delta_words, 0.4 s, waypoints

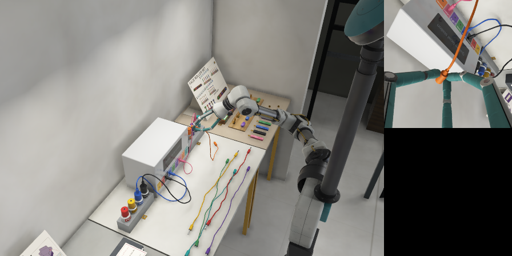R 16 1119 1427, -72 69 3, -4 0 -100, 6, tips 0 -21 197, 2 1 200, -5 0 201. Base. Camera 2341, 0 62 79, 100 0 0

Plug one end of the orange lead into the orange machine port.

R left 3 down 15 near 12 ccw 1 tipright 1 open 25t500517495i472485485m531484483 B500500500
